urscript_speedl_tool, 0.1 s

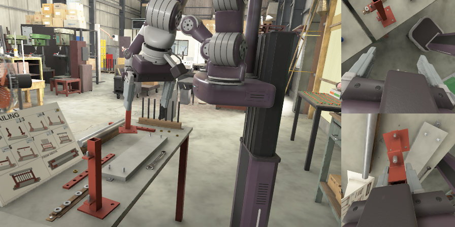R -222 250 1410, -1 100 -10, 97 3 23, 34. L -55 133 636, -16 94 30, 87 -1 49, 94. Base. Camera 527, 1 24 97, 100 -5 0

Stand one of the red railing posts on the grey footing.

speedl(in_tool([-0.103, -0.016, -0.013, -0.08, 0.12, -1.43]), a=5) # right
rq_move(189) # right
speedl(in_tool([0.000, 0.000, 0.000, 0.00, 0.00, 0.00]), a=5) # left
rq_move(0) # left
set_base([0.000, 0.000, 0.00])
